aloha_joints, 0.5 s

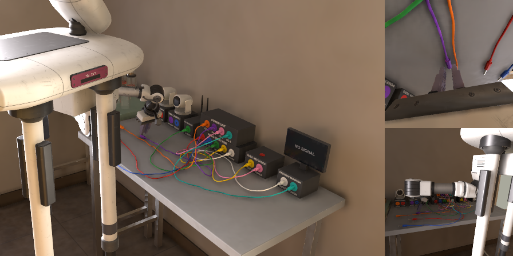R joints -64 91 98 111 -69 -94 -122, 719 149 885, 10 36 -93, -96 28 1, 16. Torso joints 660. Base. Camera -817 -965 1729, 80 45 -40, 51 -86 6
[-1.115, 1.585, 1.705, 1.945, -1.210, -1.649, -2.125, 0.14, 0.660, 0.000, 0.000, 0.000]

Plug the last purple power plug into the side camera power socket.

[-1.112, 1.562, 1.730, 1.939, -1.180, -1.635, -2.131, 0.14, 0.660, 0.000, 0.000, 0.000]
